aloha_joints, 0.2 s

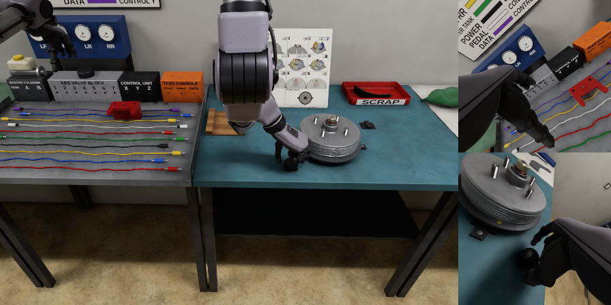R joints -31 2 81 -40 -62 122, 131 -388 32, 0 0 -100, -14 -99 0, 36, tips 15 12 125, 24 82 125, 5 43 74, -11 40 66, -27 38 59. L joints -28 20 129 9 -62 14, 335 328 260, 0 0 -100, -100 0 0, 96, tips 15 12 123, 26 -105 124, 5 -106 125, -16 -106 122, -40 -102 103. Torso joints 746. Base. Camera -586 -227 635, 78 3 -63, 3 -100 -1
[-0.491, 0.343, 2.245, 0.160, -1.091, 0.239, 1.00, 0.015, 0.012, 0.123, 0.026, -0.105, 0.124, 0.005, -0.106, 0.125, -0.016, -0.106, 0.122, -0.040, -0.102, 0.103, -0.547, 0.032, 1.411, -0.699, -1.088, 2.129, 0.38, 0.015, 0.012, 0.125, 0.024, 0.082, 0.125, 0.005, 0.043, 0.074, -0.011, 0.040, 0.066, -0.027, 0.038, 0.059, 0.746, 0.000, 0.000, 0.000]

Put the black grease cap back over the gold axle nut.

[-0.491, 0.344, 2.245, 0.160, -1.091, 0.240, 1.00, 0.015, 0.012, 0.123, 0.026, -0.105, 0.124, 0.005, -0.106, 0.125, -0.016, -0.106, 0.122, -0.040, -0.102, 0.103, -0.526, 0.030, 1.351, -0.713, -1.058, 2.158, 0.38, 0.015, 0.011, 0.125, 0.024, 0.082, 0.125, 0.005, 0.044, 0.074, -0.011, 0.040, 0.066, -0.027, 0.038, 0.059, 0.746, 0.000, 0.000, 0.000]
